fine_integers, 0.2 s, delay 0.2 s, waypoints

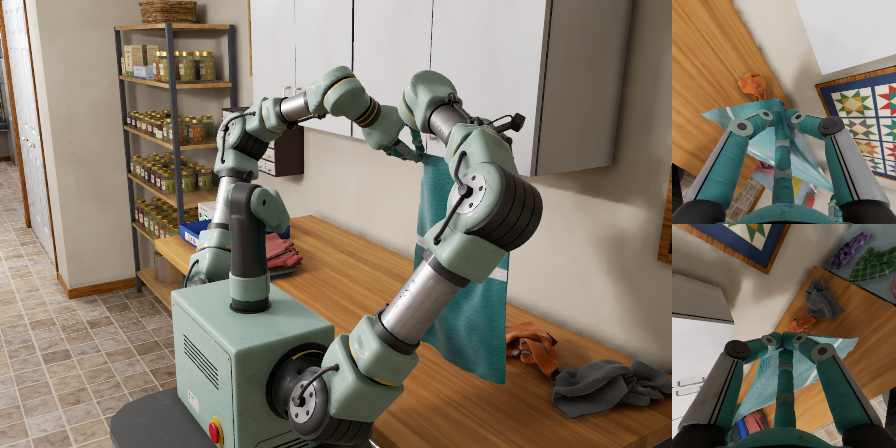R 480 -118 540, 82 -1 -57, -57 0 -82, 0, tips 0 -10 148, 5 3 147, -5 6 147. L 479 130 540, 82 0 -57, 57 1 82, 0, tips 0 9 147, 5 -6 146, -5 -5 147. Base. Camera -388 -886 765, 53 80 -28, 84 -55 1
47977,-11786,54005,-16446,16458,-8630,0,0,-1010,14754,469,344,14737,-512,584,14734,47937,12998,53973,16322,16463,8539,0,0,905,14655,527,-561,14649,-485,-532,14669,0,0,0

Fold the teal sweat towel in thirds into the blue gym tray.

48005,-11703,54032,-16443,16454,-8642,2671,0,1426,13293,-2158,-1299,12454,2141,-1213,12414,47984,13088,53977,16316,16459,8537,2439,0,-1314,13266,-2009,1106,12463,2122,1230,12423,1,-34,-1
